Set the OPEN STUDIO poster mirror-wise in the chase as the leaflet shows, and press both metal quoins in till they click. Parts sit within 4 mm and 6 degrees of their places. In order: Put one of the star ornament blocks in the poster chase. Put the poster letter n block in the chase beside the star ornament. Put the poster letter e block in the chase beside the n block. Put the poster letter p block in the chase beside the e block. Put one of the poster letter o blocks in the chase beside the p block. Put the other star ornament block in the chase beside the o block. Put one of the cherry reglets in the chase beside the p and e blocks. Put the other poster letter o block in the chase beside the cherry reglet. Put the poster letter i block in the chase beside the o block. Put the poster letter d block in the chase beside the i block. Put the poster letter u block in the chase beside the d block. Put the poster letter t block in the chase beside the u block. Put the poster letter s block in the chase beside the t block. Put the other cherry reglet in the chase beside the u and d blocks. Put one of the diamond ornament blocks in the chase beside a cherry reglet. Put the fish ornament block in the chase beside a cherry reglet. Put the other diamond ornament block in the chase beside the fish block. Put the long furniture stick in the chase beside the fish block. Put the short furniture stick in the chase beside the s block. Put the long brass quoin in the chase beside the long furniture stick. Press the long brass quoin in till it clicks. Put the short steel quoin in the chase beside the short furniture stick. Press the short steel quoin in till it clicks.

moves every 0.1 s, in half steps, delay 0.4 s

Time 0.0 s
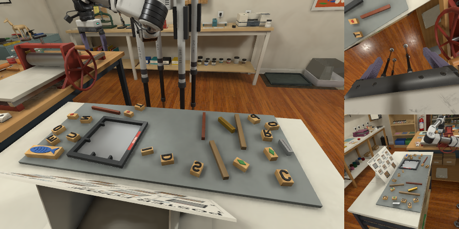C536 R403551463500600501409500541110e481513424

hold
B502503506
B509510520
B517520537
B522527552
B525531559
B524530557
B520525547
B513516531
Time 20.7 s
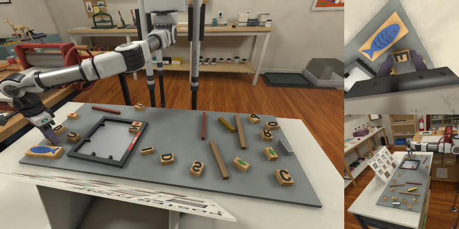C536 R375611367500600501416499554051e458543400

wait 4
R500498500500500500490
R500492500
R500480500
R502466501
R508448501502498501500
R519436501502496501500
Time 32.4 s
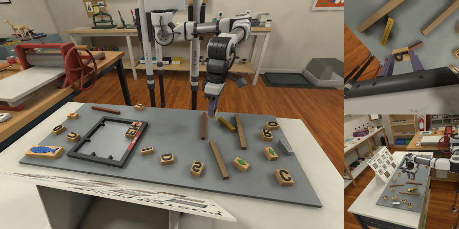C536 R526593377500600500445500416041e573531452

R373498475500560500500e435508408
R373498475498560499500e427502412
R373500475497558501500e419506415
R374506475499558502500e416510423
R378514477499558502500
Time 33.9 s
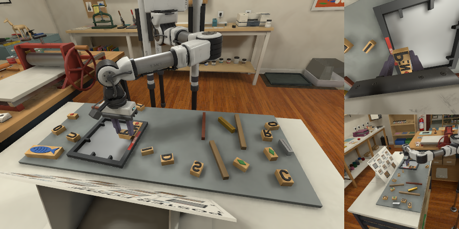C536 R450602363499600501403499526041e530538404

R500500500
hold
hold
hold
R502510501
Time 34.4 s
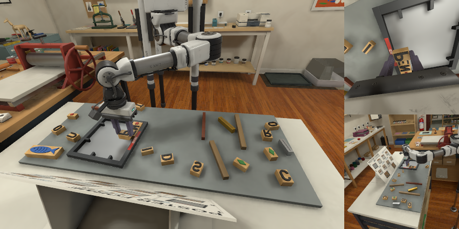C536 R450602363499600501403499526041e530538404

R503520503
R503528503
R502528501
R502522501
R501512503
R503506503
hold
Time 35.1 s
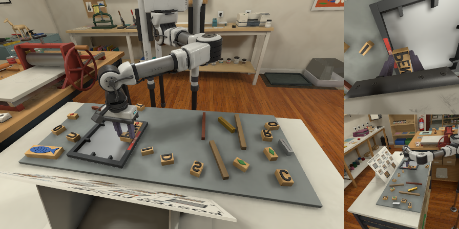C536 R450608363499600501403499526041e530541404

hold
hold
R500500500500500500510
R500500500500500500504
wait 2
R500490500
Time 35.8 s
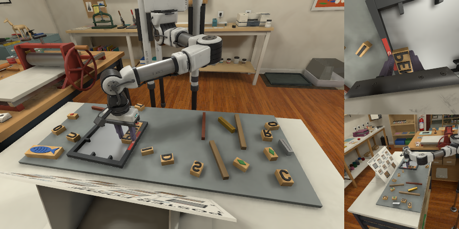C536 R451609363499600501403499526041e531542405

R500476500
R493458502500496500500
R478444507500490500500
R450442513500476500500
R415452521500458500500
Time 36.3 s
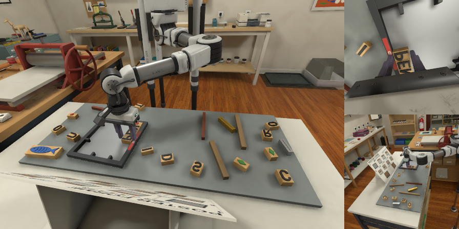C536 R451607363499600501403499526045e531540405

R387468527500446500500
R375484529500440500500
R373494528500438500500
R375500529500438500500
R375500531499438502500
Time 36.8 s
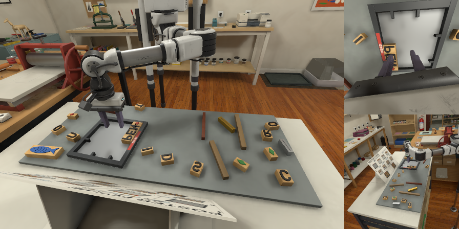C536 R438595367499600500400499503045e524534401

R375500531499438502500
R375502531499438502500
R375508529499440502500
R387520525499446502500
R409534521500454500500
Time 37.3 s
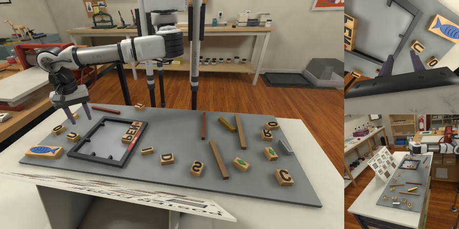C536 R404594375500600501414500449045e495532395

R437540514499466502500
R462538509499480502500
R481526504499490502500
R491514501
hold
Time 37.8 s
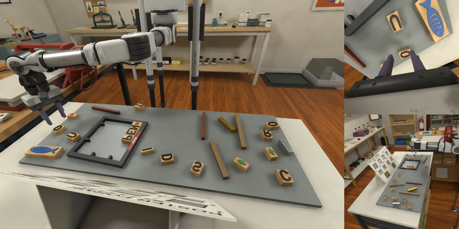C536 R376599382501600502448502415045e466534397

hold
hold
hold
hold
hold
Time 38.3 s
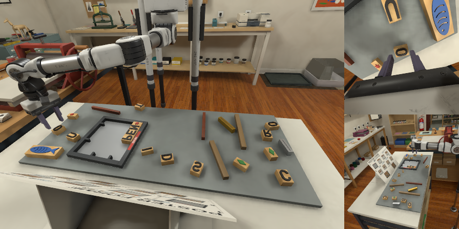C536 R372604382500600501453501411045e460538399

R500510500500500500506
R500520500
R500526500
R500526500
R500522500
R500516500500498500500
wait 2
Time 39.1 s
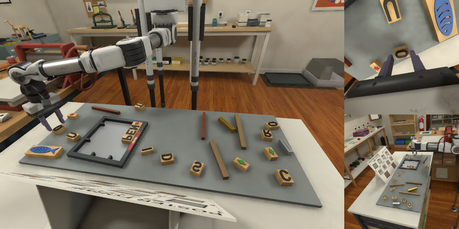C536 R372608382500600501453501412051e460540399

hold
hold
R500500500500500500482
hold
hold
hold
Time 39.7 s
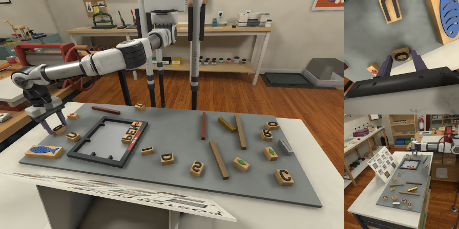C536 R372611382500600501454501411051e460541399

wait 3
R500498500
R500492500
R500478500
R500464500500502500500
R507448498500504500500
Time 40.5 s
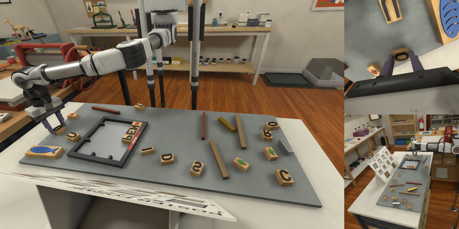C536 R372611382500600501454501411041e460541399

R522436493501510498500
R559438480501530498500e557476485
R594450468500548500500
R617472457500558500500
R622488455501562498500
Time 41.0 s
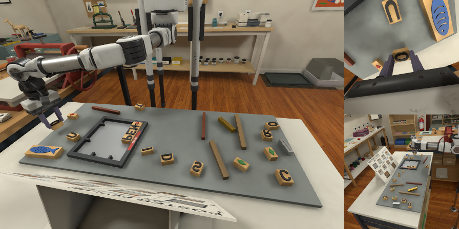C536 R374600382500600501451501413041e463535398

R624498456501564498500
R624500456501564498500
R624500456501562498500
R624502456501562498500
R623508457500564500500
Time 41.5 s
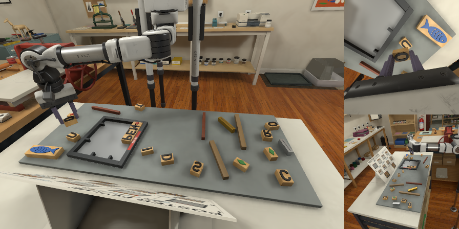C536 R399593373499600501418500443041e484533395

R619514458500562500500
R602526464501552498500
R580538471501540498500
R552540481501528498500
R530532490500516500500
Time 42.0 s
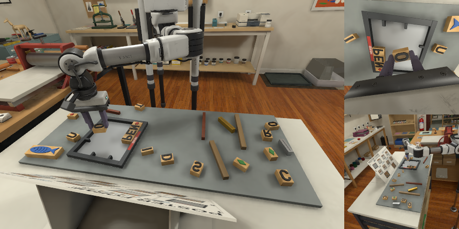C536 R432593361499600500400499498041e512533398

R512520496
R505508498500502500500
hold
R500500500
hold
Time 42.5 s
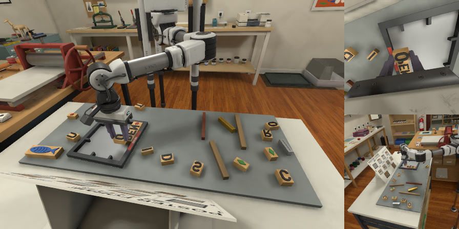C536 R448602356499600501403499526041e525537402

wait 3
R502510501
R502522501
R502528501
R502528501
R501522503
R503514503e502512501
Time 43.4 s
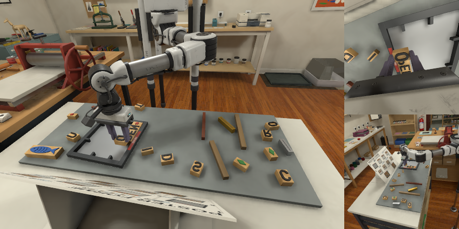C536 R448604355499600501403499526041e525539402

Re502508501
hold
R501500503
hold
R500500500
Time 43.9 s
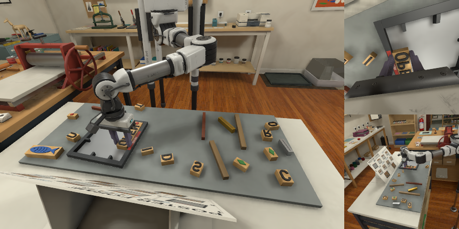C536 R448609356499600501403499526041e526542402

hold
R500500500500500500510
R500500500500500500504
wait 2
R500498500
R500484500
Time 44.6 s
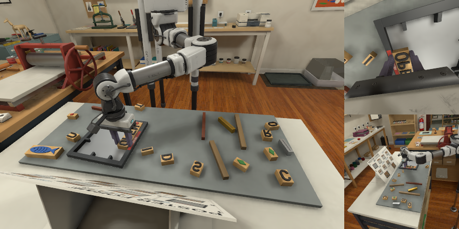C536 R449609356499600501403499526041e526542402

R497468501
R489452506
R476444517
R448446536500498500500
R421456555500496500500
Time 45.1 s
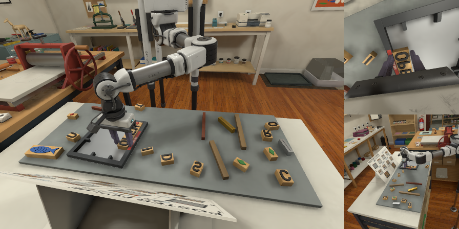C536 R449608356499600501403499526045e526541402

R404474566500494500500
R399490568
R399498568500496500500
R399500568500496500500
R399500568500494500500e416504485
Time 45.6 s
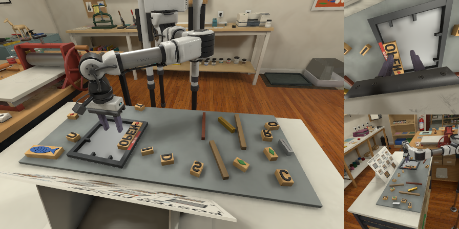C536 R438595363499600501403499525045e521534400

R398500570e414508489
R400500571502496501500
R400502571502496501500
R401508569499494502500
R402516565
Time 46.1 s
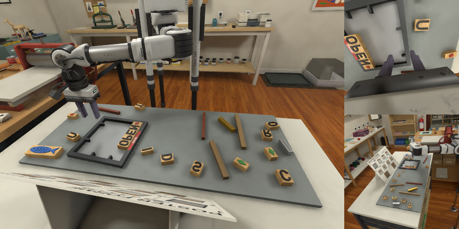C536 R412594381500600501402500520045e501533395

R416528556500496500500
R436536544
R460536527
R479530516499498502500
R491518507
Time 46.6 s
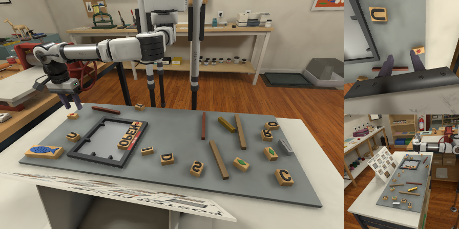C536 R386596400500600501401500516045e476534395

R497508503
R498502499
hold
hold
hold
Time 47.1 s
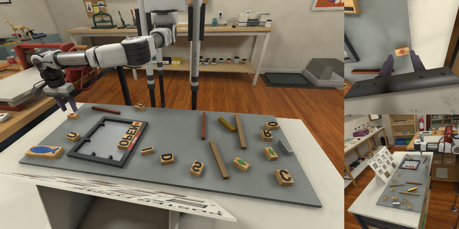C536 R376604407500600501401500514045e465538398

hold
R500508500500502500506
R500518500
R500526500
R500526500
R500522500
R500514500
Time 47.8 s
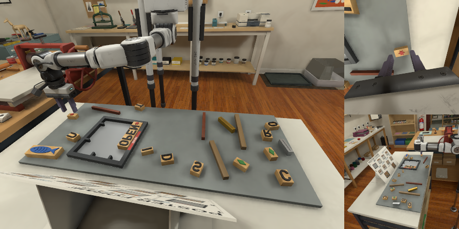C536 R375605407500600501401500515045e465539398

R500508500
hold
hold
hold
R500500500500500500482
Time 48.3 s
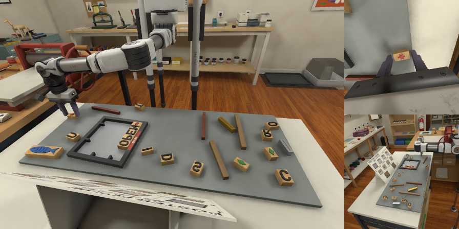C536 R375610407500600501401500515051e465542398

hold
hold
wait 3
R500498500
R500494500
R500486500500500500490
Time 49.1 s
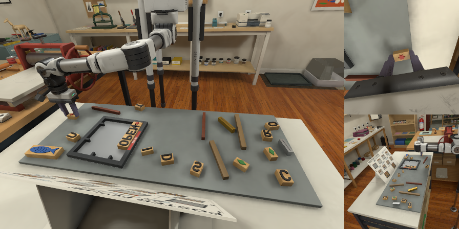C536 R375611407500600501401500515041e465542398

R500474500
R503456497
R509440493
R529436475
R562444451502502501500
R585462430502504501500
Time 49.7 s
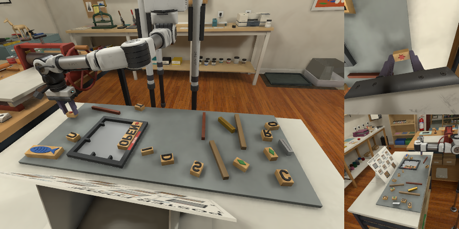C536 R375606407500600501401500515041e465540398

R597480421501504498500
R599494420501504498500
R599500420500506500500e591506498
R599500420500506500500e587506503
R597500420e581506507
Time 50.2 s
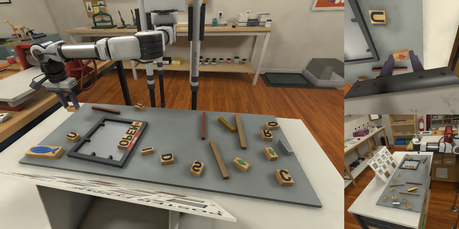C536 R392593393499600501401499517041e482533395

R597500420499504497500
R599500420499506497500
R599504420
R599510420500504500500
R588520427500504500500
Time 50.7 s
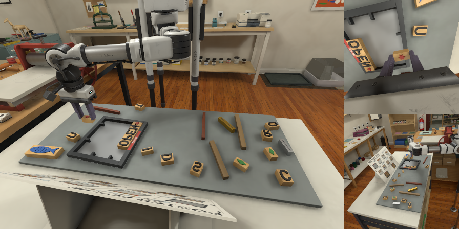C536 R415593374499600502402499521041e501534395

R572532440500504500500
R551538457
R531536475
R516526487
R507514494
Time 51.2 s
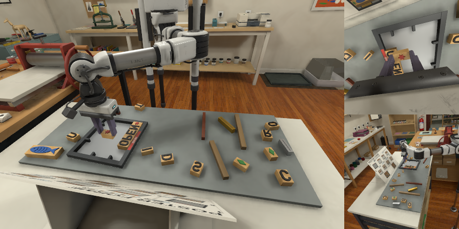C536 R442597352499600502403499525041e518536399

R503504499
hold
hold
hold
hold
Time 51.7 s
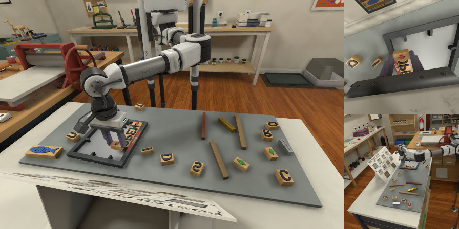C536 R446603349499600501403499526041e520539400

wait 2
R499510502
R501522503
R503528503
R504528501
R502522501
R502514501
R501506503
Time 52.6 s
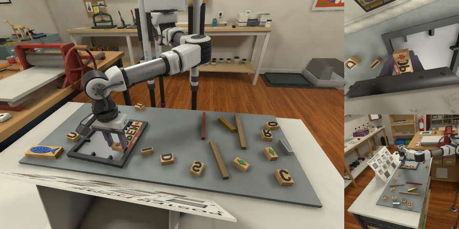C536 R446606349499600501403499526041e520541400

hold
hold
hold
R500500500500502500510
R502500501500502500504
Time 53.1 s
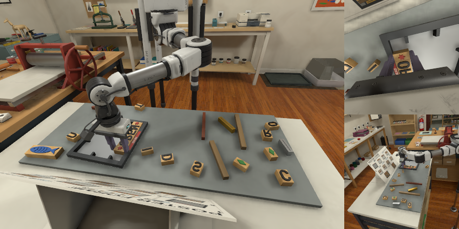C536 R447609350499600501403499526041e521542400

hold
hold
hold
hold
hold
hold
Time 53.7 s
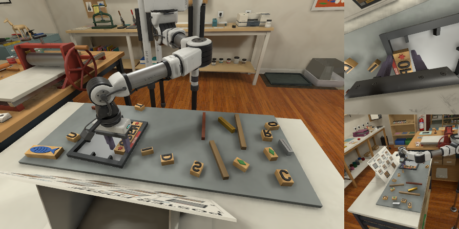C536 R447610350499600501404499526051e521542400

R498490499
R498474499
R495456509500496500500
R488442521500488500500
R471442547500472500500
R448452579500454500500
R433470603500442500500
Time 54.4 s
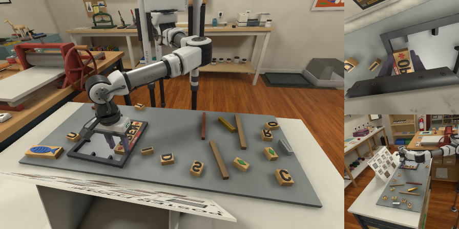C536 R447607350499600501404499526045e521541400

R425486612500436500500e478496491
R424498614502432501500e464498488
R424502614502432501500e454494487
R424502614502434501500e446494486
R423498616502434501500e437494485
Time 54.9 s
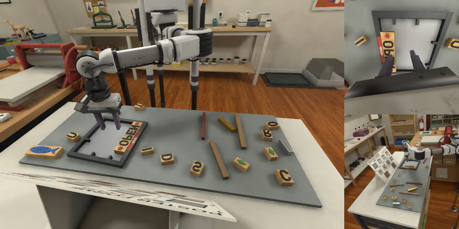C536 R437594365499600501400499496045e520533400

R425504617502432501500
R426508615500432500500
R433518603500438500500
R444532585502450501500
R459538561501464503500
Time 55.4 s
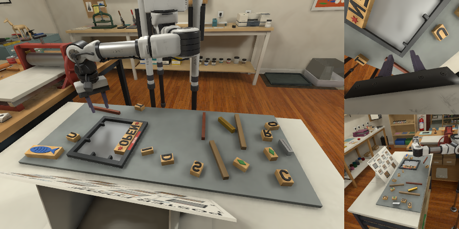C536 R417594395499600501420500440045e508532397

R475536537501478503500
R487524518500488500500
R495514507500494500500
R499506502
R500502500
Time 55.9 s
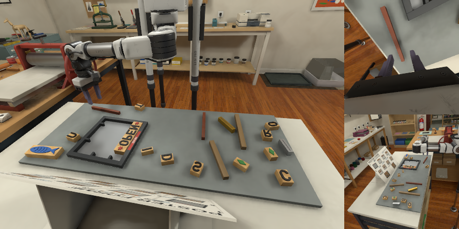C536 R401601421499600501461501408045e486534394

hold
hold
hold
hold
R500512500500500500477
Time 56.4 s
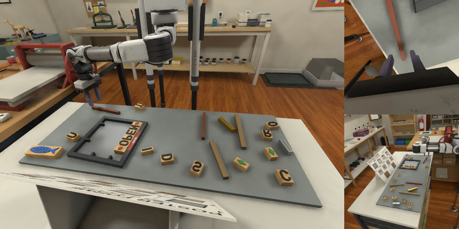C536 R400603423499600501464501407045e485535394

R500524500
R500532500
R500534500
R500528500
R500520500
R500510500
hold
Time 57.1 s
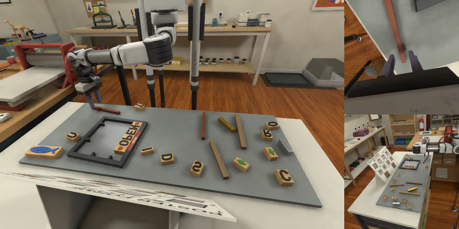C536 R400608423499600501464501407024e485538394

hold
hold
R500500500500500500485
hold
hold
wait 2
